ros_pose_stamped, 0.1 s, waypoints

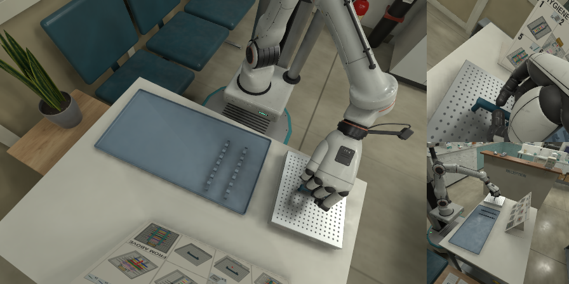R 558 356 67, 15 2 -99, 99 1 15, 0, tips 23 54 153, 25 84 156, 9 64 89, -14 61 79, -31 60 72. Base. Camera 853 142 682, -43 -18 -88, -45 89 4
pose: {position: {x: 0.5575, y: 0.3556, z: 0.0666}, orientation: {x: 0.703, y: 0.708, z: 0.057, w: 0.046}}
gripper: {position: 0.0000}
thumb: {thumb_x: 0.0232, thumb_y: 0.0540, thumb_z: 0.1533}
index: {index_x: 0.0254, index_y: 0.0839, index_z: 0.1562}
middle: {middle_x: 0.0094, middle_y: 0.0639, middle_z: 0.0892}
ring: {ring_x: -0.0144, ring_y: 0.0607, ring_z: 0.0794}
little: {little_x: -0.0314, little_y: 0.0598, little_z: 0.0721}
base: {forward: 0.0000, left: 0.0000, turn_left: 0.000}

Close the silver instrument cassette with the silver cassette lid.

pose: {position: {x: 0.5575, y: 0.3556, z: 0.0626}, orientation: {x: 0.703, y: 0.708, z: 0.052, w: 0.044}}
thumb: {thumb_x: 0.0242, thumb_y: 0.0540, thumb_z: 0.1533}
index: {index_x: 0.0254, index_y: 0.0830, index_z: 0.1561}
middle: {middle_x: 0.0095, middle_y: 0.0640, middle_z: 0.0893}
ring: {ring_x: -0.0148, ring_y: 0.0605, ring_z: 0.0798}
little: {little_x: -0.0308, little_y: 0.0597, little_z: 0.0721}
base: {forward: -0.0001, left: 0.0000, turn_left: 0.000}
